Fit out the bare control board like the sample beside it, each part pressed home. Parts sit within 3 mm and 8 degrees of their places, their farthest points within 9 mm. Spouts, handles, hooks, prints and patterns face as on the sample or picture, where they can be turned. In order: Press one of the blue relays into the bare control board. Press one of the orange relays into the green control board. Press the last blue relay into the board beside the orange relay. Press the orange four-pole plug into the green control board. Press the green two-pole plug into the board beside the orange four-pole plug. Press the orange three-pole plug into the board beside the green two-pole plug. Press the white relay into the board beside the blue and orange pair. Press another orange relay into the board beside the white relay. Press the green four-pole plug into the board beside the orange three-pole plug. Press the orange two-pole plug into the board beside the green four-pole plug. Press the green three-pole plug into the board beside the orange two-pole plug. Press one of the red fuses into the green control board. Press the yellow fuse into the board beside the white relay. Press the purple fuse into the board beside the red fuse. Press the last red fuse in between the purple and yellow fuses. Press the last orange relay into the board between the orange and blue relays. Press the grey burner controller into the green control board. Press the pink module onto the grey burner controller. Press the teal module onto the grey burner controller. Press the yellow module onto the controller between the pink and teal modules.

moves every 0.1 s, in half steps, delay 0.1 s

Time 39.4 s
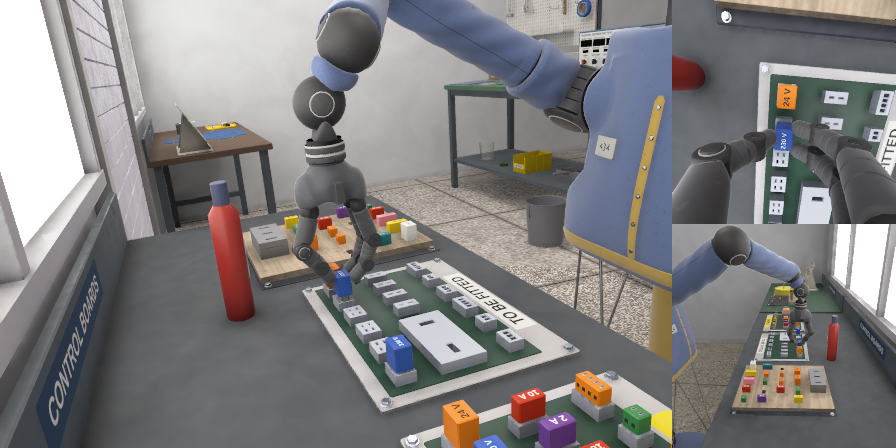C517 R492580444501600500595499532017t500480676i515519678m485519678e523460545

R503530500
R501532498
R501526498
R503518500
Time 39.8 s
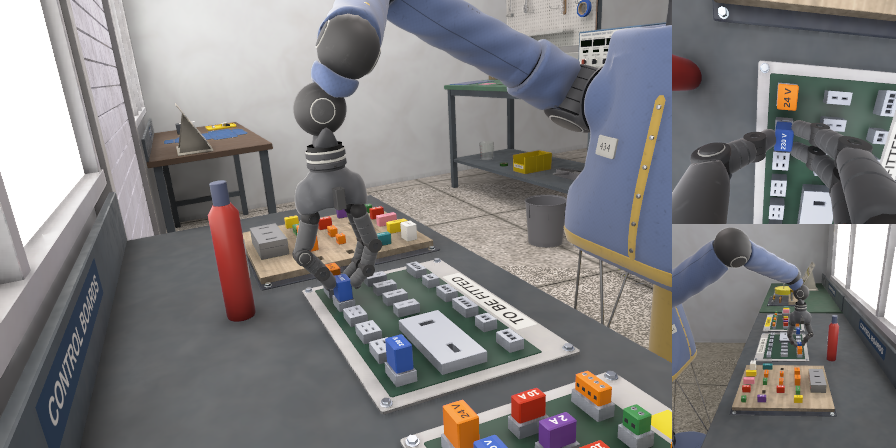C517 R491582444501600500595499532017t500480675i515519677m485519677e522462544

R503512500
R503506500
R503500500
hold
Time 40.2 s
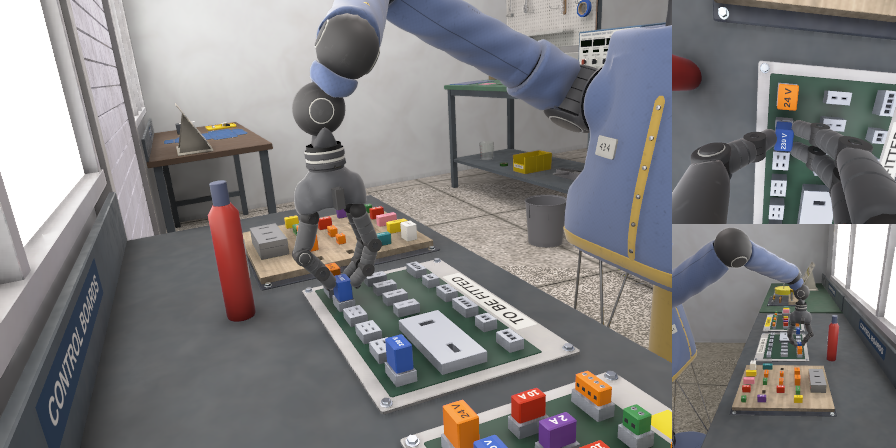C517 R491581444502600501595498532017t500480675i515519678m485519677e522462544

R503500500
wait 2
R503498500t500514495i500489496m500489496
R503496500t500501500i500499500m500499500
Rt500499500i500501500m500501500
Rt500498500i500502500m500503500
Rt500498499i500502499
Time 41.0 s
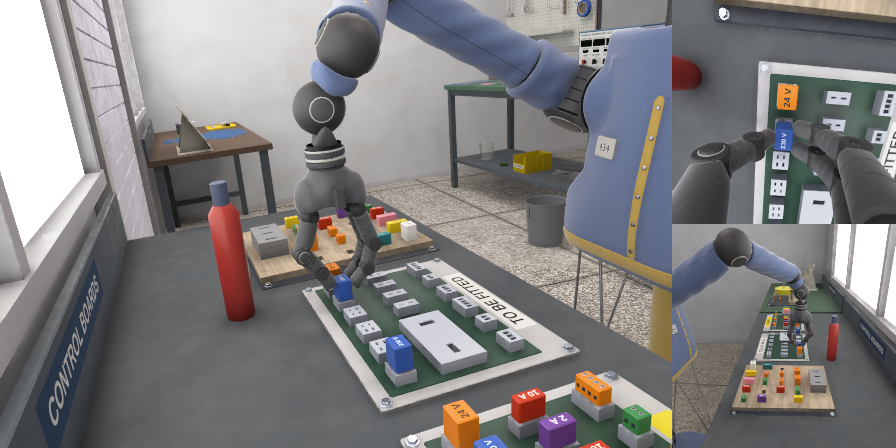C517 R491581444501600501595499532021t500477676i515521678m485521678e523461545

R503496500i500502500
R503488500
R503476500i500502500m500501500
R505460506t500499501m500502500
R508450523e516472523
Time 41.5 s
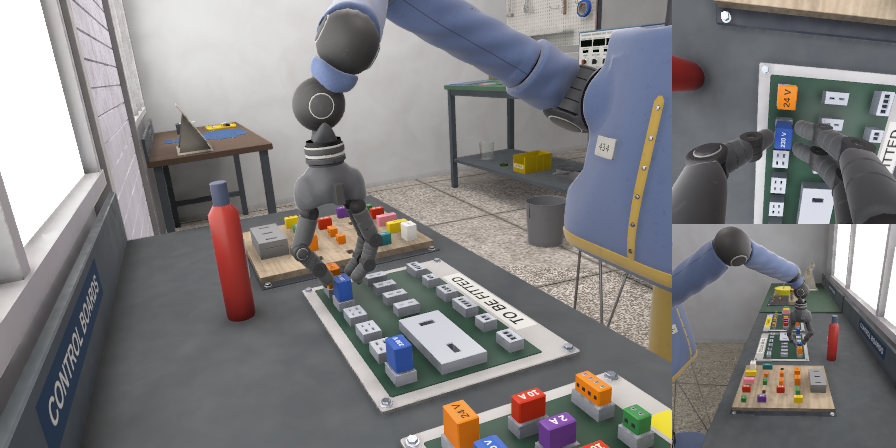C517 R491579445501600501595499532025t500476675i515523678m485523678e523460545

R514456556t500498501i500501500e514470556
R522474588m500501500e505480587
R523488606e501490603
R523496614e504494610
